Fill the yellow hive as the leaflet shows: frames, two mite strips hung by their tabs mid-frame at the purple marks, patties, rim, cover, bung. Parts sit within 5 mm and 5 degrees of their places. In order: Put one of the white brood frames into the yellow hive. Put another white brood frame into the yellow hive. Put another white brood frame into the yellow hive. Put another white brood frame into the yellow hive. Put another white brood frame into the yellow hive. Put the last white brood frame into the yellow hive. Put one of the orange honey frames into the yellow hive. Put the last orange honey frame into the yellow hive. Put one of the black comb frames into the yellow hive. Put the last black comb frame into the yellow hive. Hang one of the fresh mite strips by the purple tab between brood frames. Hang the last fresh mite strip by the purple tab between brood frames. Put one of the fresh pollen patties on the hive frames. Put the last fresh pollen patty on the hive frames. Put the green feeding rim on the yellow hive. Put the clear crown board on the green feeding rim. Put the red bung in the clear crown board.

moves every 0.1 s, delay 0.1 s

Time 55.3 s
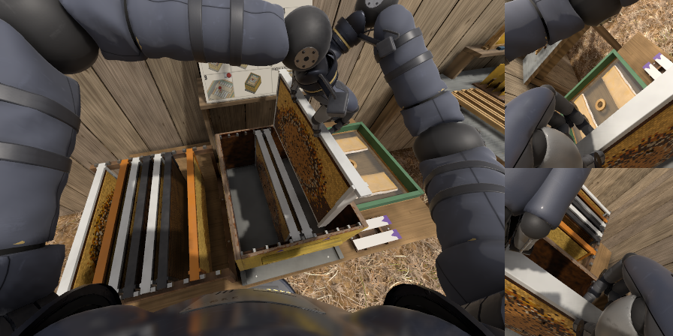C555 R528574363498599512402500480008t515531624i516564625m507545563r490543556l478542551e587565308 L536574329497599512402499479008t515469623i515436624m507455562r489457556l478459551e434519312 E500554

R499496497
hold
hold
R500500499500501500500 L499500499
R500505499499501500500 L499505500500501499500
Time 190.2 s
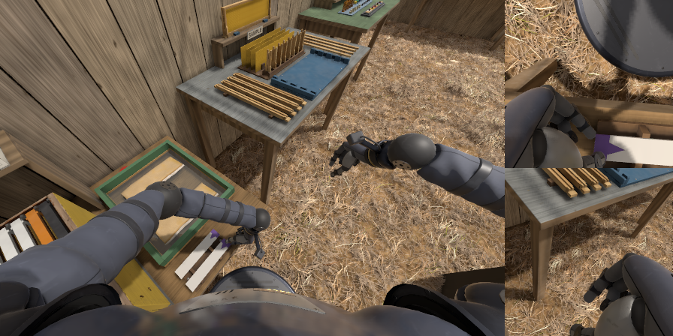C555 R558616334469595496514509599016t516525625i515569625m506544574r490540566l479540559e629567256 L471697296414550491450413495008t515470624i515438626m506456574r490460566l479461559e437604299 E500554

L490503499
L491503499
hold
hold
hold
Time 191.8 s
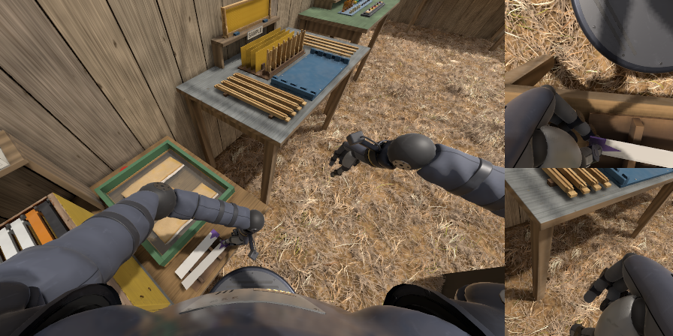C555 R558616334469595496514509599016t516525625i515569625m506544574r490540566l479540559e629567256 L467698296414550491450414495000t514460624i518450625m506456572r490460564l478461557e433604299 E500554

L500497500t508463478i508538474m500500497r500500497l501499498
L499492500t509462477i509539473m500500497l501499498
L499486500m500500497r500500497l500500498
L499480500m500500497l500500498
L500471501m500500497r500499497l500500498
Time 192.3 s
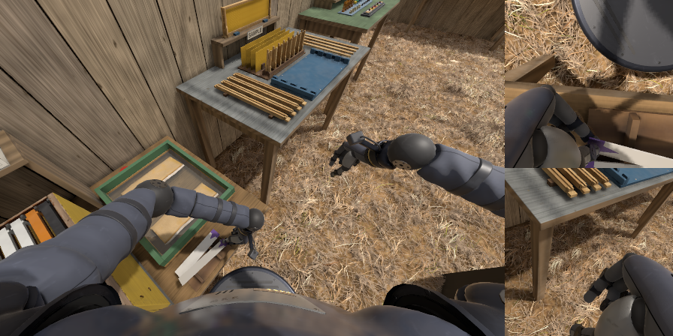C555 R558616334469595496514509599016t516525625i515569625m506544574r490540566l479540559e629567256 L467694296414550491450414495000t512459623i517451625m506456567r490460560l479460554e432603300 E500554

L500460500t511461475i510540471m500500497l500499498
L500452502500500500500r500499498e487475515
L500448503501501499500t511461476m500499498r499499498l500499499e486471516
L500447507503504496500l500499499
L499448512504506493500
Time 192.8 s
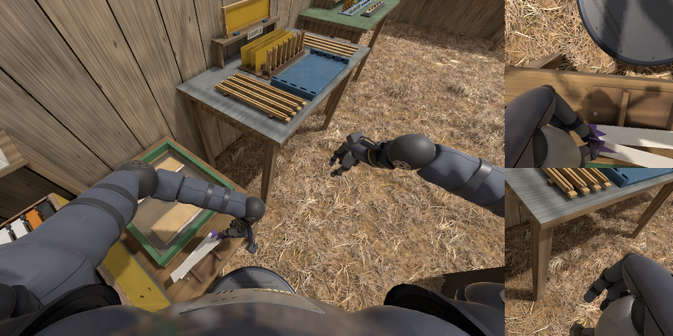C555 R558617334469595496514509599016t516525625i515569625m506544574r490540566l479540559e629567256 L467670297415553493448415494000t512459623i517451625m506456563r490458556l478459551e425592306 E500554

L499452516505508490500r500498499
L498457518506510489500
L498461520507511488500
L499463520507510487500
L499464520507510487500
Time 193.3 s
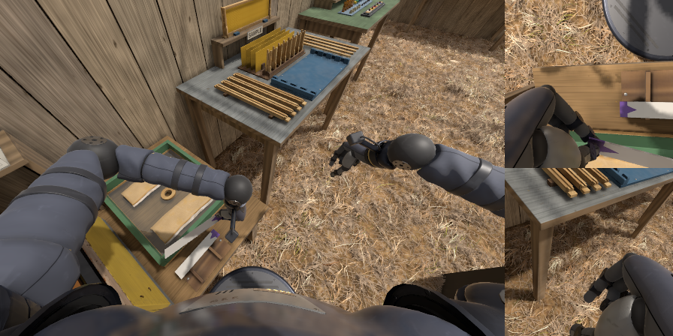C555 R558617334469595496514509599016t516525625i515569625m506544574r490540566l479540559e629567256 L467647307429569514430428496000t512459623i517451625m506455563r490457556l478458551e410576310 E500554

L498464520507511487500t512461475i510540472e470473493
R498500501500501501500 L497464521508511487500e470473490
R495500502500501502500 L497464521508510488500
R491501505501502504500 L498465523507510487500
R487501507501503506500 L498466526507511487500
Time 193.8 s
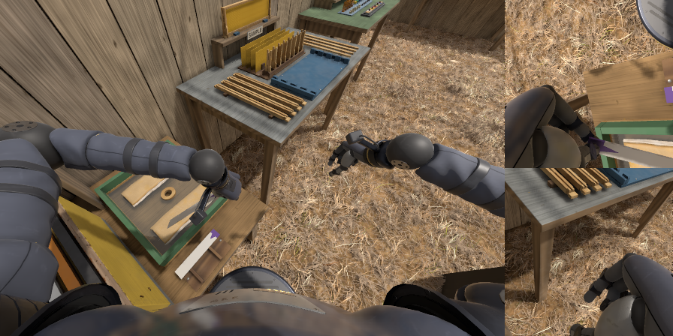C555 R556616334467594496515509598016t516525625i515569625m506544574r490540566l479540559e629568256 L467628319452580536415447502000t513458623i517450625m506455563r490457556l478458551e394562305 E500554

R481501510502504508500 L497467529507511487500
R474502514503506511500 L497467532507510487500
R469503518503508513500e488521517 L498469534507510488500
R465503520503508515500 L498473533506509489500t513461476
R463503520504508516500 L498478532506508490500
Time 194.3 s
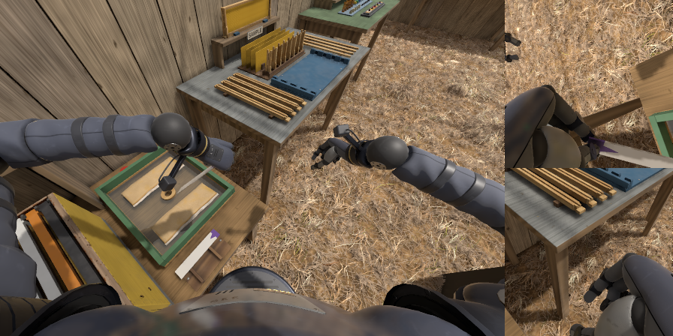C555 R543617342450586504524509597016t516525625i515569625m506544574r490540566l479540559e624576262 L467611336480582554407467514000t513458623i517450625m506455563r490457556l478458551e380555295 E500554

R463504520504509516500 L498481530505507491500
R462503520504509516500 L499482529505506492500
R462503520504509515500 L499482529505506492500
R462504520504509515500 L499483529505507492500
R462504520504509516500e466534510 L498483529504507492500
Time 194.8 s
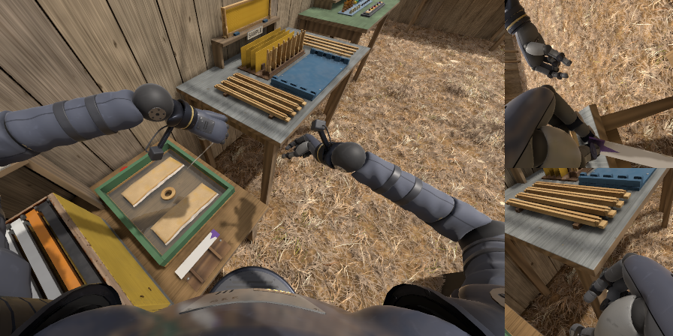C555 R522619353429568519536512593016t516525625i515569625m506544574r490540566l479540559e612594271 L467600353500578562405481524000t513459623i517450625m506455563r490457556l478458551e376554291 E500554

R462504520504509516500e463534508 L498482529504506492500
R462504520504509516500e458535505 L499482529505506492500t514461475e503502504
R461504520504509516500e454534502 L499483529505507492500e505504505
R461504520504509516500e450532499 L499482529505507492500
R463504519504509515500e449528497 L499484528505506492500
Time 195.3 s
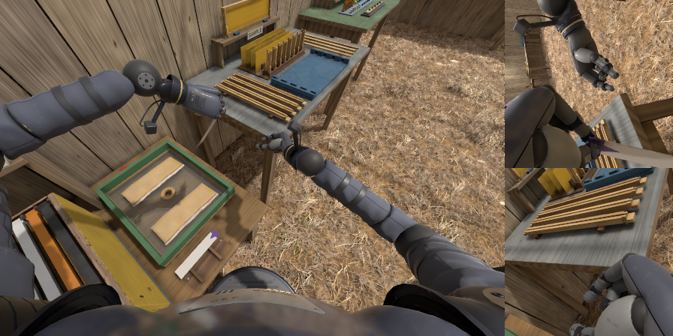C555 R500620365417542535546518587016t516525625i515569625m506544574r490540566l479540559e591612275 L467590369519571567406493534000t514459623i517450625m506455563r490457556l478458551e378555293 E500554

R465504517503508514500e450524496 L499485526505506493500
R472503514503507511500e458518496 L499488520504505495500
R482502509502505508500e470511496 L500492513503503497500
R491501505501503504500 L500495507501501498500
hold
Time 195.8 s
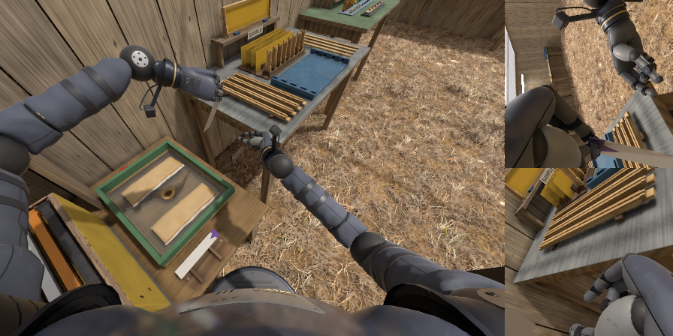C555 R486621373415523547551524582016t516525625i515569625m506544574r490540566l479540559e568622273 L467584379532564569409500542000t514459623i517450625m506455563r490457556l478458551e382559297 E500554

hold
L500500500
hold
R500500500 B500500502
B500500507
B500500515
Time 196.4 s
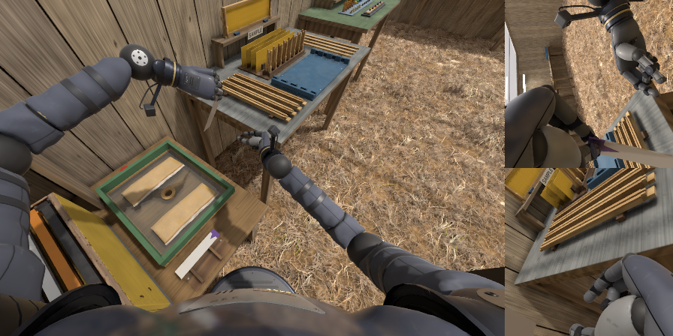C555 R485621373415523547552524582016t516525625i515569625m506544574r490540566l479540559e566623273 L467584380532564569409500542000t514459623i517450625m506455563r490457556l478458551e383559297 E500554

B500500524
Lt515461475i510539473 B500500532
R498500500 B500500539
L499500500 B500500545
B500500552
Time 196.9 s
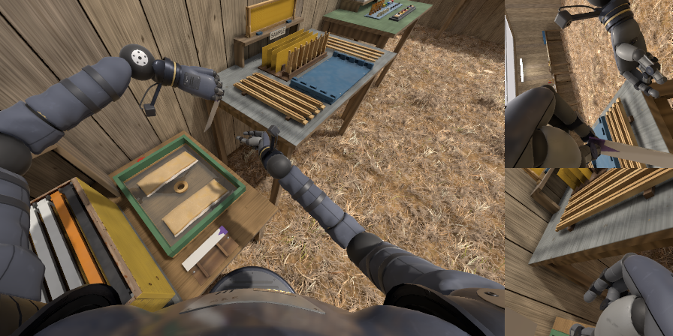C555 R485621373415523547552524582016t516525625i515569625m506544574r490540566l479540559e567623272 L467584380532564569409500542000t514459623i517450625m506455563r490457556l478458551e384559299 E500554

L499500499 B500500558
B500500563
R499499499 B500500568
B500500573
L499499500 B500500577
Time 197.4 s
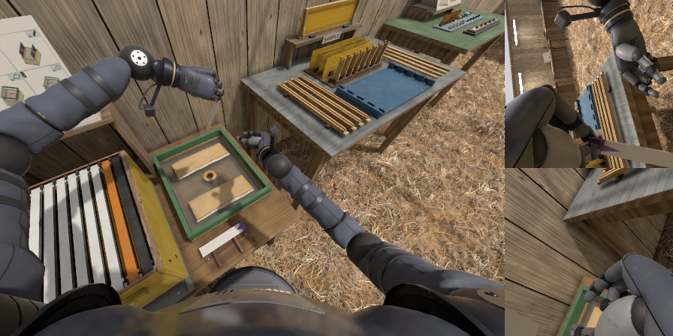C555 R485621373415523547552524582016t516525625i515569625m506544574r490540566l479540559e567623271 L466584380532564569409500542000t514459623i517450625m506455563r490457556l478458551e385559300 E500554

B500500580
B500500582
L500500499 B500500584
B500500584
B500500584
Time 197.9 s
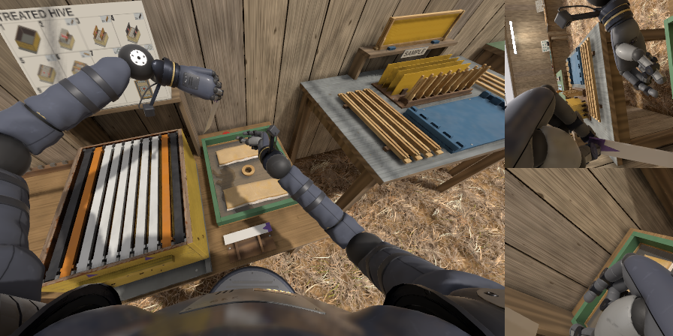C555 R485621373415523547552524582016t516525625i515569625m506544574r490540566l479540559e568623271 L466584380532564569409500542000t514459623i517450625m506455563r490457556l478458551e385559300 E500554

B500500584
R500500500 Lt515460474 B500500583
B500500580
B500500577
B500500573
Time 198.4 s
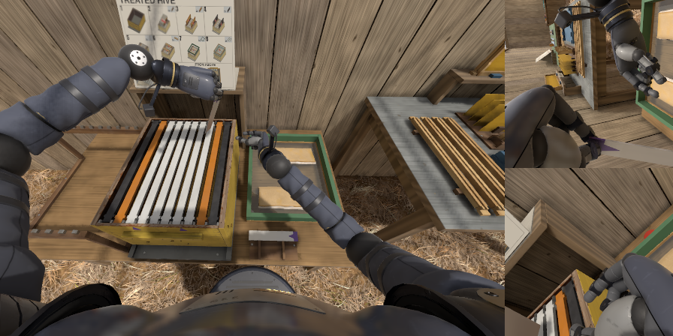C555 R485621373415523547552524582016t516525625i515569625m506544574r490540566l479540559e567623271 L466584380532564569409500542000t514459623i517450625m506455563r490457556l478458551e385559300 E500554

B500500569
B500500564
R501500499 B500500558
L501499500 B500500551
B500500545
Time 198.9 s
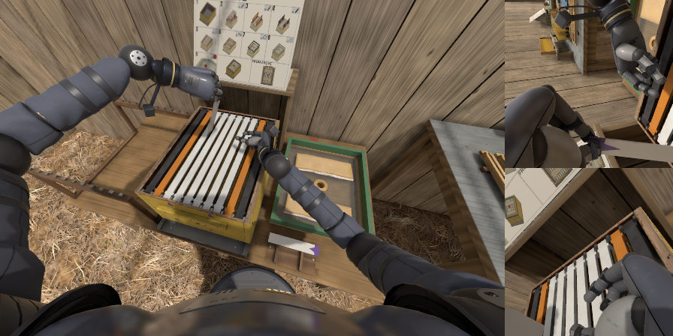C555 R485621373415523547552524582016t516525625i515569625m506544574r490540566l479540559e567623272 L466584380532564569409500542000t515459623i517450625m506455563r490457556l478458551e384559299 E500554

L502500500 B500500538
R501500500 B500500531
B500500523
B500500516
R502500500 L502499500
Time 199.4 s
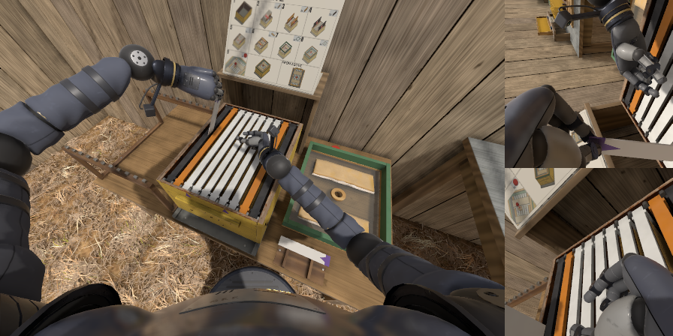C555 R485621373415523547552524582016t516525625i515569625m506544574r490540566l479540559e566623272 L466584380532564569409500542000t515459623i517450625m506455563r490457556l478458551e383559298 E500554

hold
R501500500500500501500
hold
hold
hold
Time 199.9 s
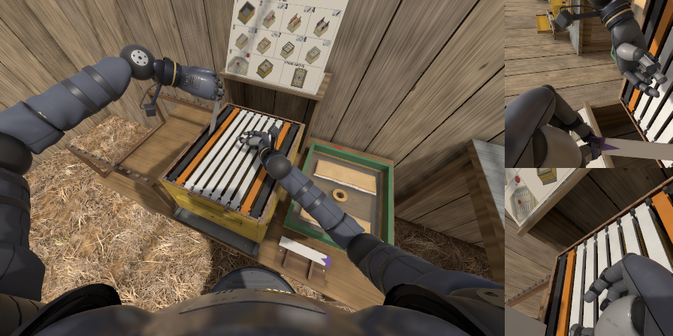C555 R485621373415522547552525582016t516525625i515569625m506544574r490540566l479540559e566623273 L467583380532564569409500542000t515459623i517450625m506455563r490457556l478458551e383559297 E500554

Rt507504500i500507501m500500502
Rt533519495i500525500m499502519r500498508l500499503
Rt548538481i505554487m497536548r497513538l498502521
Rt541553465i506558477m497589537r493558552l491528542
Rt511557457i508539478m499604501r492601521l483573529
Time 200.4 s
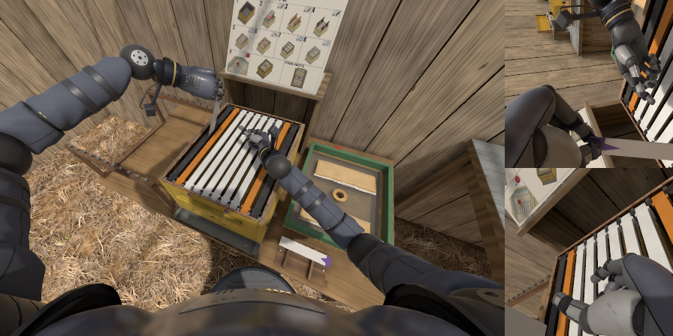C555 R485621373415522547552525582020t559552614i517611620m504563616r489544595l478539575e566623273 L467583380532564569409500542000t515459623i517450625m506455563r490457556l478458551e383559297 E500554

Rt489542468i508517487l483575503
Rt491519484i505507493r500540481 Lt514461474i510538473
Rt493505498i500497503m501501498r501508493 Lt515462473
Rt498490508i493471521m500470518r501487508l500499500 Li511537474
Rt491477513i491439527m500419515r503446517l503474514 Lt514462473i510536474
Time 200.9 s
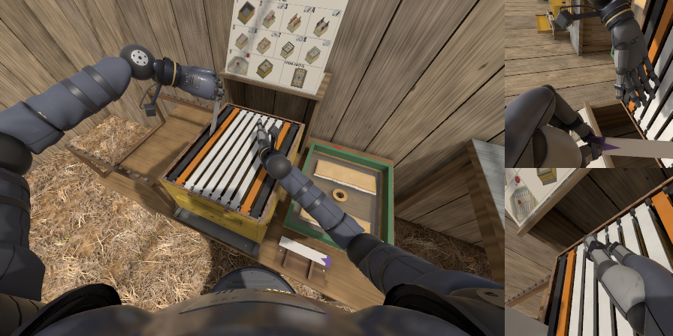C555 R485621373415522547552525582027t559601577i524636605m504649607r483638604l461618589e566623273 L467583380532564569409500542000t516460623i517451625m506455563r490457556l478458551e383559297 E500554

Rt481463509i494424516m501405480r506411490l512434504 Lt513463474i510535475
Rt469457497i499442502m502432452r506425456l515428474 Li510534475
Rt474466492m502474459r499462450l509454459 Lt511464475
Rt484481494m501495483r501493472l506488469 Lt509466476i510533476
Rt495494498i500496499m500499495r501500492l503500488 Lt497474482
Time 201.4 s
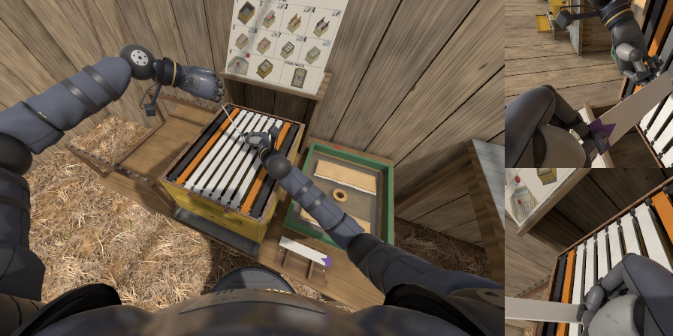C555 R485621373415522547552525582000t526549582i517552626m506544577r489541571l476538567e566623273 L467584380532565569409500542000t533451617i518455622m506455563r490457556l478458551e383559297 E500554

Rt497497499i500496499m500500498r501500497l501501496 Lt489481490i508527480
R499500499i500496499l501500498 Lt487494499i503509495
R498501499r500499499 Lt486501504i501503500
R496501498 Lt482525514i496481510m500501511r500503511l501503509
R495502497 Lt482528514
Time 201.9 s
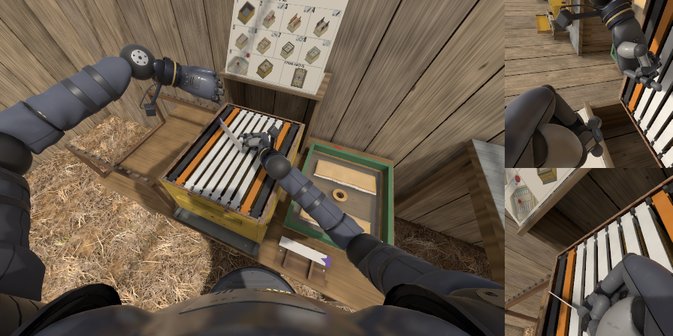C555 R485621373415522547552525582000t521544580i517547624m506544574r490540566l478538560e566623272 L467583380532564569409500542000t532438610i519462620m506456564r490457556l478459551e383559297 E500554

R494502497 Lt483526512
R493503497i500501500 Lt486516506i499495502r500500502
R493503497 Lt488515504m500500501
R495502497 Lt488513503i499495501
R496501498i500502501 Lt489511503
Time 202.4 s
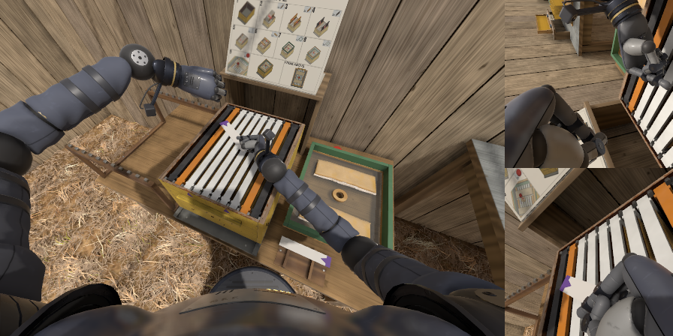C555 R481622371415522547552525582000t521544580i518546624m506544574r490540566l478538560e563624271 L467583380532564569409500542000t527454620i517453624m506457574r490460566l479461560e383559297 E500554

R496501498i500502501
Lt489511503i498493502
R499501499 Li498492502
Lt490511503
R500500500 Lt490512503i497492502
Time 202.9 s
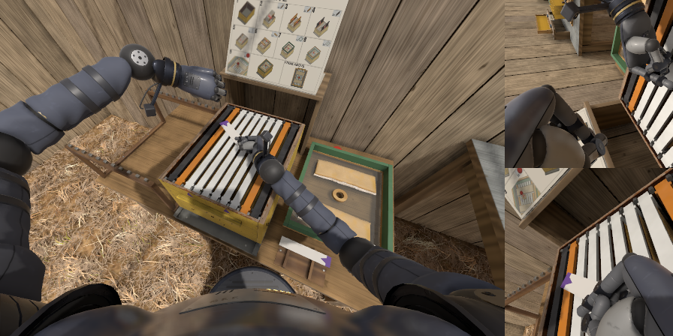C555 R480623371415522547552525582000t521544580i518548625m506544574r490540566l478538560e561625270 L467583380532564569409500542000t527455619i517453624m506457574r490460566l479461560e383559297 E500554

Rt500501506i499507502 Lt492509501i498499500
Rt498493527i497526504 Lt499493496i501512495m500500497r500500497l500499498
Rt496470542i497544502 Lt501481493i503521490l501500497
Rt495452534i499547497 Lt502480492i503519490m500500497r500500497l501500497
Rt496453514i500534495l501501500 Li503517490m500500497r500500497l501500497
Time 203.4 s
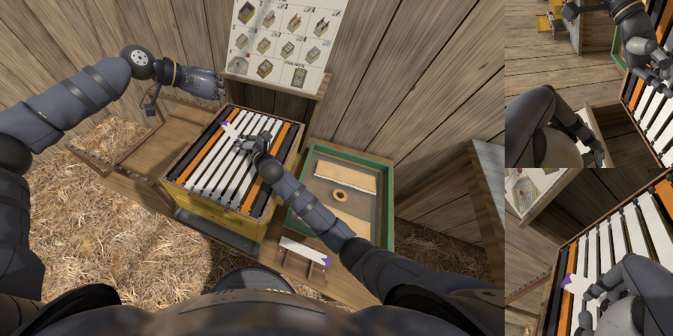C555 R480623371415522547552525582021t518527618i515581629m506544574r490540566l478538560e561625271 L467583380532564569409500542000t518464621i518455624m506456572r490460564l479461557e383559297 E500554

Lt501483492i502517490m500500497r500500497
Rt499488498 Lt501484492m500500497r500500497l500500498
Rt500496499 Lt501485492i502517490m500500497r500500497l500500498
Lt501487492i502517490m500500497l500499498
Lt500494496i501509495m500500497r500499497l500499498
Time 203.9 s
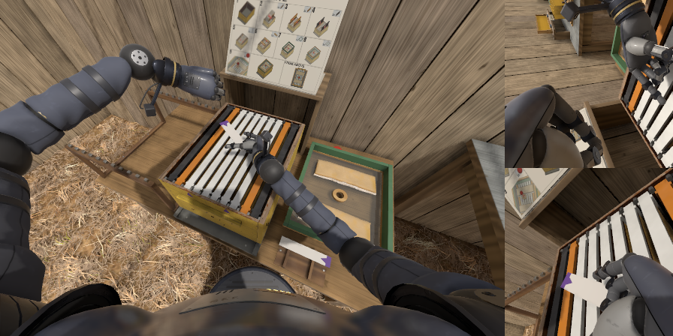C555 R480623371415522547552525582072t515488623i515606624m506544574r490540566l479539560e561625271 L467583380532564569409500542000t518462620i518453624m506456567r490460559l479461554e383559297 E500554

Lt499503500i499500500m500500497l500499498
Lt499508502i498493503m500500497r500499497l500499498
Lm500499499r499498500l500499500
Lt499502501i499499500m500499502r499499502l500500502
Rt500501501i500494502 Lt500493500i501509497m500500503
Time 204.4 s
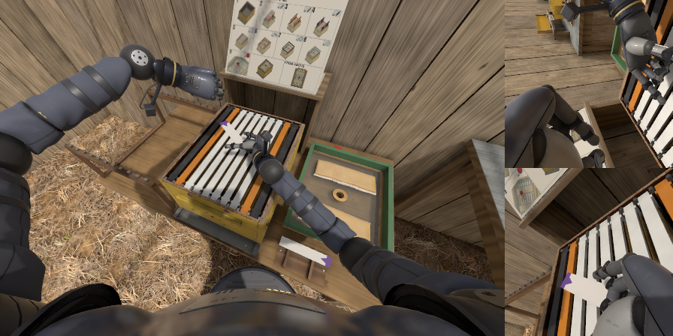C555 R480623371415522547552525582072t515488623i515606624m506544574r490540566l479539560e561625271 L467583380532564569409500542003t517469621i517447626m506456563r490458557l478459551e383559297 E500554

R502499500499500499500t500510502i500485502 L500499498t500494500i501505498m500500503
R504498500497501497500t500511501i500485499 L499498496500502500500t499502502i499492502m500501505r500500503l501502503
R508497501495503495500t500513501i500489495 L498497492500504500500t499510502i498480502m500500506r500500504l501501506
R512495502492504492500i500489485 L497496489500505500500t499510502i498480501m500500506r500500504
R515494502489505489500i500496492 L496494485500506500500m500500502
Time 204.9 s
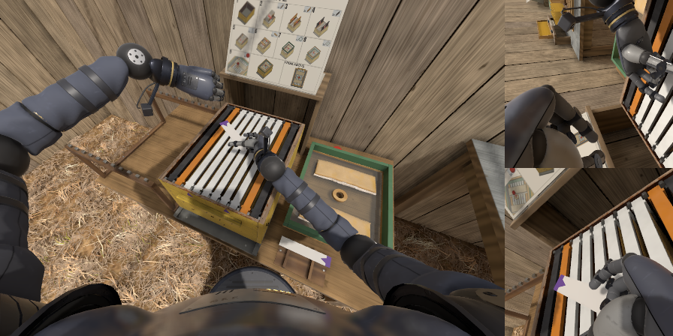C555 R483623371418529548556526579048t515502627i515586622m506544574r490540566l479539560e562624272 L466582377535564568411500545009t516471623i516439626m506456571r490458562l479461557e382559296 E500554

R517494502488505487500t500501497i500497493e506486522 L496493484500507500500i499495500m500500502r500500502
R518494502488506487500t500505492i500498495e510481528 L496493483500507500500t500500501l500500501
R519494503487506487500t500510484e506480528 L496493483500507500500m500500502
R518495504487506487500t501510493i500498500e499483524 L497494484500507500500m500500501r500501501
R517496504487506487500t499497501i500500499 L497494486500507500500
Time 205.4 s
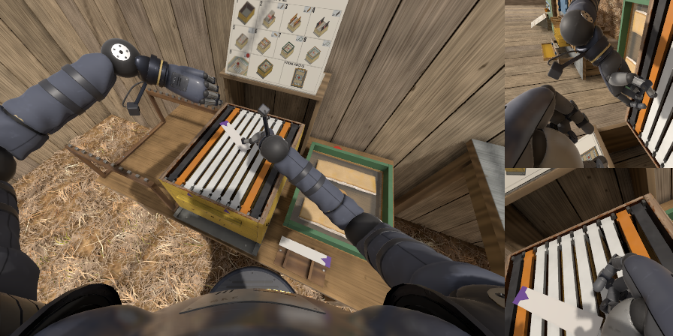C555 R493621372433558546570528566034t515513614i515579609m506544574r490540566l479539560e565617284 L464579368543564564417500556016t516475624i515431626m506456574r490458564l478461560e378559293 E500554

R517497503487506487500t500500498i500500499 L497495488500506500500
R518498504487506487500t499502498i500498500 L498495489500505500500r500501501
R518500504487506487500t500500497i500501500 L498496490500504500500t500499500
R517501504488506487500t500501499i500499500 L498496492499503500500
R517502504488506487500t501506499i501494498m500500498r500500498l500500498 L499498494499503500500
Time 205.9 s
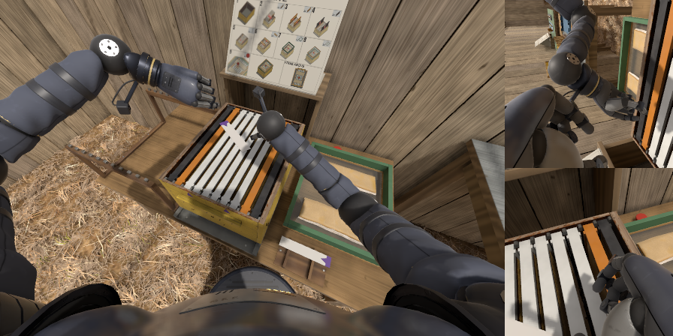C555 R503621374454581536582524551033t515513613i516579609m506544574r490540566l479539560e561609294 L463576362549564559423500564016t516474624i515431626m506456574r490460566l478461560e376559291 E500554

R518504504487506487500t500501496i500501500m500499500r500500499l500499500 L499498496500502500500t499500500
R517505504487506488500t500502498i500498499m500500499l501500500
R517506504487506487500t500498497i500504500m500500501r500500501 L500499499
R517506505488506487500i500502500l500500501
R518507505488506487500
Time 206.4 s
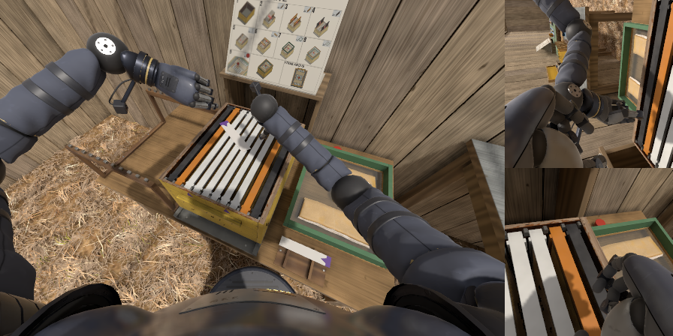C555 R513624375478596519592513537030t516516609i516578608m506544574r490540566l479539559e555601302 L463576361550564558424500565015t515474624i515431626m506456574r490460566l478461560e376559290 E500554

R517507504488506488500e490482513
R514506504489505489500e499470518
R511505503492504491500e504469517 L500500499500501500500
R510502502495503494500
R505501500497501498500 L500500500
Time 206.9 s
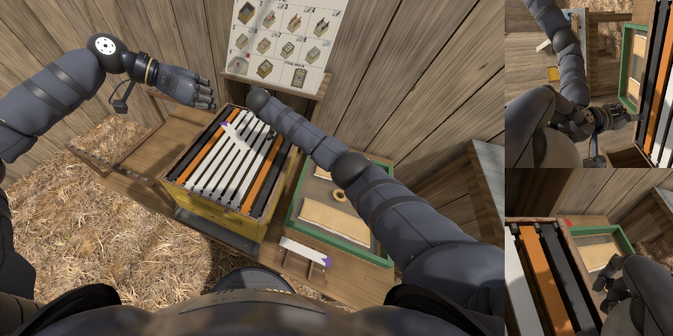C555 R522627377499600502596500527031t516515608i516579609m506543574r490540566l478539560e553588310 L463576360551564558425500566015t515474624i515431626m506456574r490460566l478461560e376559290 E500554

R501500500
hold
R500500500500500500500
hold
B503500506
B509500520
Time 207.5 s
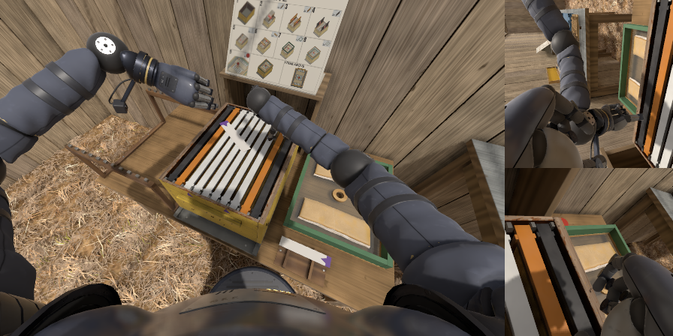C555 R523628377500600500596500527031t516515608i516579609m506543574r490540566l478539560e552587311 L463576361551564558425500566015t515474624i515431626m506456574r490460566l478461560e376559290 E500554

R499500501 B517501539
R497501502 L497501502 B523501554
B527501561
L498501500 B528502563
L500500499500499500500 B527502561
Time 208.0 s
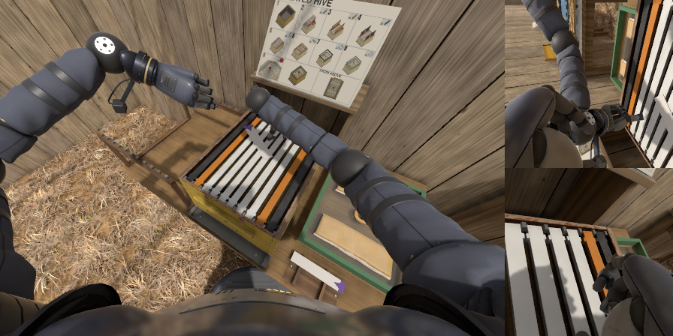C555 R522628377500600500596500527031t516515608i516579609m506544574r490540566l478539560e554587307 L463576360551564558425500566015t515474624i515431626m506456574r490460566l478461560e378559291 E500554

L500499498 B522501549
B515501533
R502499499500500500500 L503499499 B507500516
R503499498 L504498498
hold
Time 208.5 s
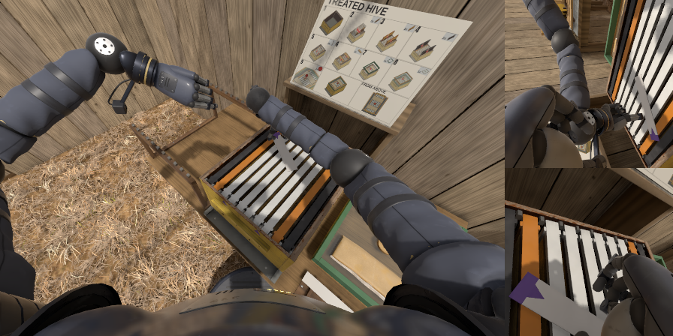C555 R523628377500600500596500527031t516515608i516579609m506543574r490540566l478539560e552586310 L463576360550564558424500565015t515474624i515431626m506456574r490460566l478461560e376559289 E500554

hold
L499501501500501500500
hold
L500500500
hold
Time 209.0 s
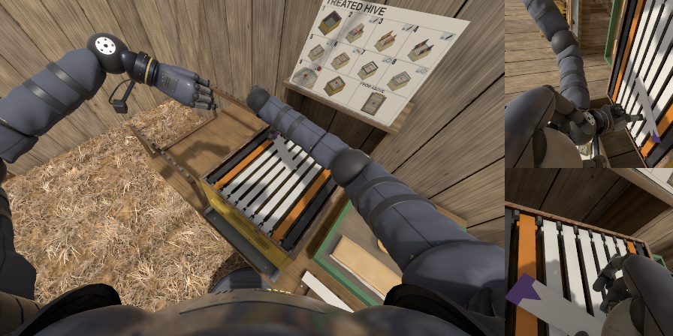C555 R523628377500600500596500527031t516515608i516579609m506543574r490540566l478539560e552587310 L463576360551564558425500566015t515474624i515431626m506456574r490460566l478461560e376559290 E500554

hold
hold
R500505500
R501510500
R501516499
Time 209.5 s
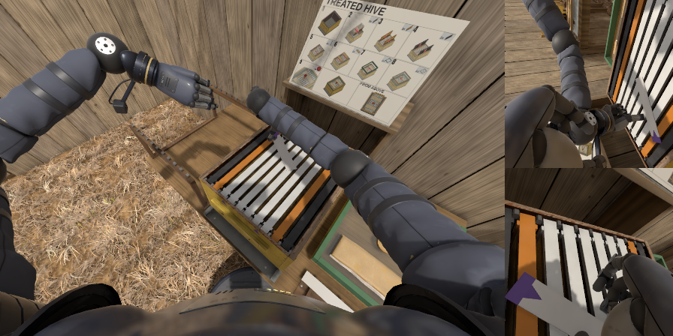C555 R523629377500600500596500527031t516515608i516579609m506543574r490540566l478539560e552587311 L463576360551564558425500566015t515474624i515431626m506456574r490460566l478461560e376559290 E500554

R501519500500501500500
R501520500
R501518500
R500514499
R500509499
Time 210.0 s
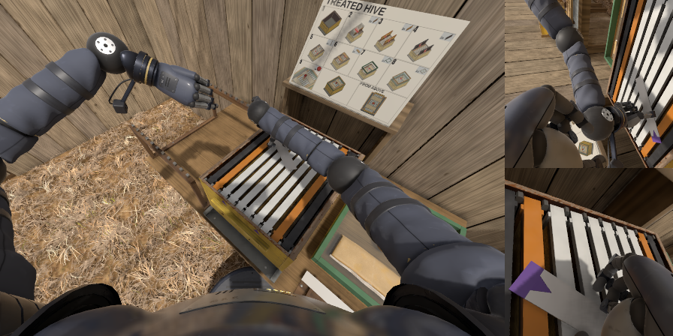C555 R523639377500600500597500526031t516515608i516579609m506544574r490540566l478539560e551590309 L463576360551564558425500566015t515474624i515431626m506456574r490460566l478461560e376559290 E500554

R500505500
R500503500
R500502500
hold
Rt501503499i501496499
Rt501504498i501495499
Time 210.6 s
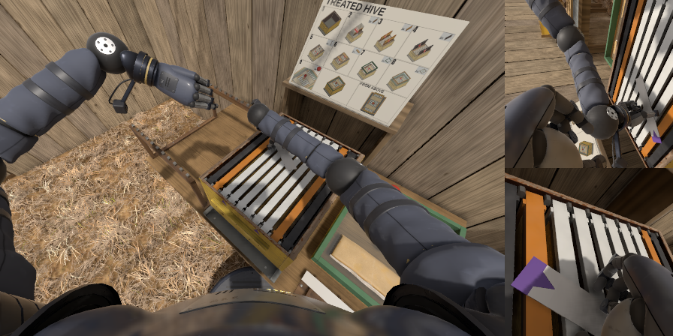C555 R523640377500600500597500526031t515515608i516579608m506543574r490540566l478539560e550591308 L463576361551564558425500566015t515474624i515431626m506456574r490460566l478461560e376559290 E500554

Rt501504499
Rt500505500i500495500
Rt500504500i500495500
Ri500495501
Rt500499500i500500501
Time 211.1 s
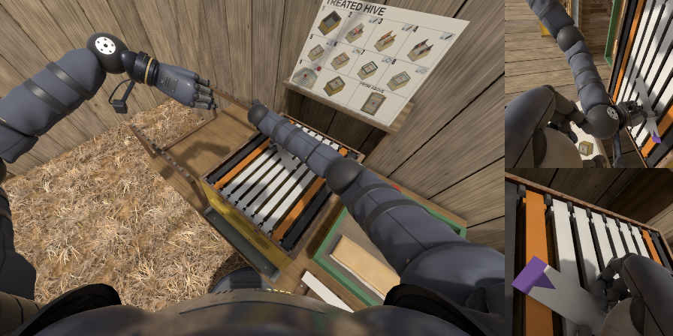C555 R523641377500600500597500526021t516521607i517572607m506543574r490540566l478539560e550591308 L463576360551564558425500566015t515474624i515431626m506456574r490460566l478461560e376559290 E500554

R500501500t500500499i500498499m500500499r500500499l501500499
Rt500502499i501497498m500500497r500500497l501500497
Rt501504499i501495499
Rm500500497r500500497l501500497
Rt500503499m500500497r500500497l501500497
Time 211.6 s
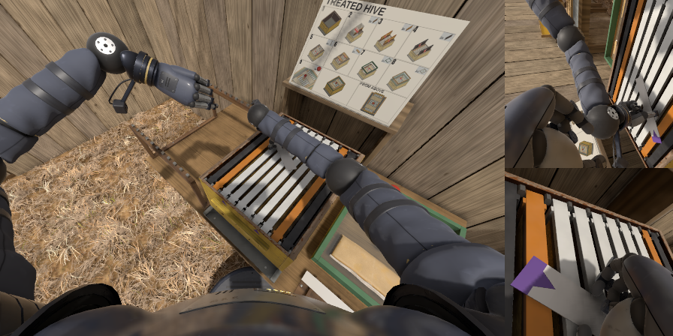C555 R523641377500600500597500526021t517521606i517571607m506544572r490540563l479539557e550592308 L463576361551564558425500566015t515474624i515431626m506456574r490460566l478461560e376559290 E500554

Rm500500497r500500497
Rm500500497r500500497l500501498
R500499500
R500497500m500500497r500501498l500501499
R501495500
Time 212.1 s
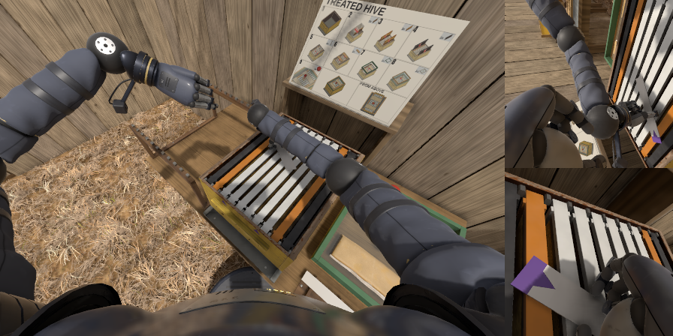C555 R523640377500600500597500526021t517521607i517571608m506544567r490540559l479540554e550591308 L463576360551564558425500566015t515474624i515431626m506456574r490460566l478461560e376559290 E500554

R501493500m500501498r500501499l500501499
R500492500
R500492500
R500492500r499501499
R500492500
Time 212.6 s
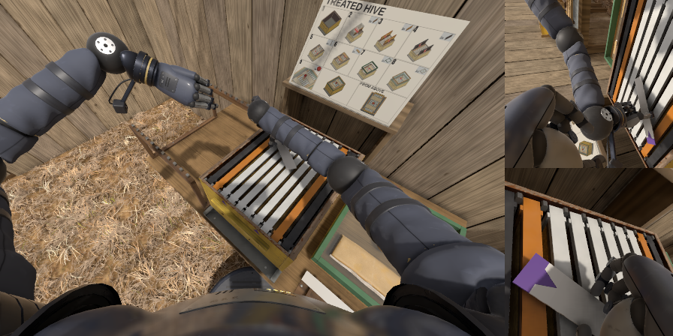C555 R523637377500600500597500526022t517521607i517571608m506545565r490541558l479541553e551591309 L463576360551564558425500566015t515474624i515431626m506456574r490460566l478461560e376559290 E500554

R500492500
R500493500
R500495500
R500496500
hold
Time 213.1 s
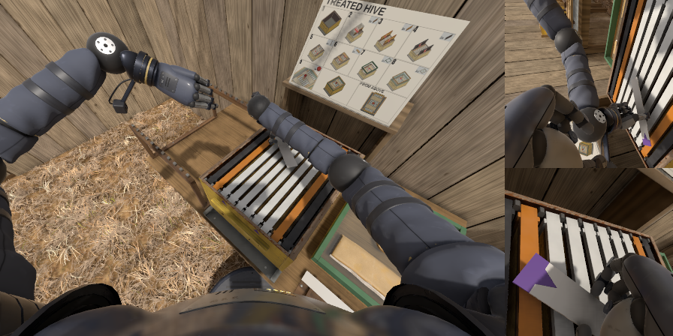C555 R523633377500600500597500526022t517521607i517571608m506545565r490542558l478541553e551589309 L463576360551564558425500566015t515474624i515431626m506456574r490460566l478461560e376559290 E500554

hold
hold
R500495499502500501500
R499490497504499503500
R499485496506497504500e518502498
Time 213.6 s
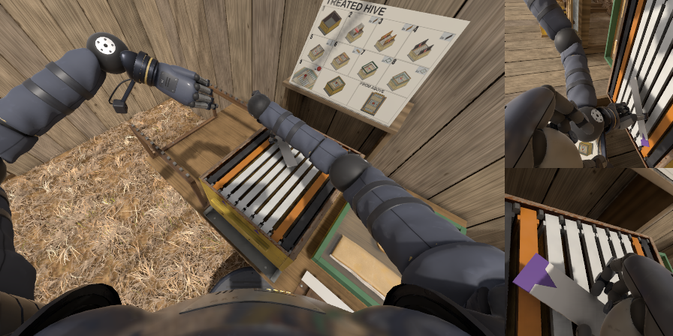C555 R523631377499600502597501526022t517521607i517571608m506545565r490542558l478541553e552589309 L463576360551564558425500566015t515474624i515431626m506456574r490460566l478461560e376559290 E500554

R499481495508497505500e521501498
R499479495510497506500e524499497 L501499499
R499479494510496506500e525497497 L502499499
R499481493510496507500e524500496 L505500499
R499483493511496507500e521504494 L507500499
